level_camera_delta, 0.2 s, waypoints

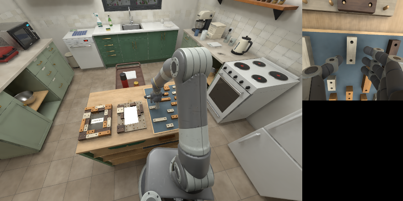R 41 746 558, -1 100 7, -20 -7 98, 49, tips 0 -38 176, 30 36 178, 0 35 178, -30 36 178. Base. Camera 815, 0 78 63, 100 0 0

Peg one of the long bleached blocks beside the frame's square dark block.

R500520499500500500491t500505500i500495500m500495500r500495500 B500500501
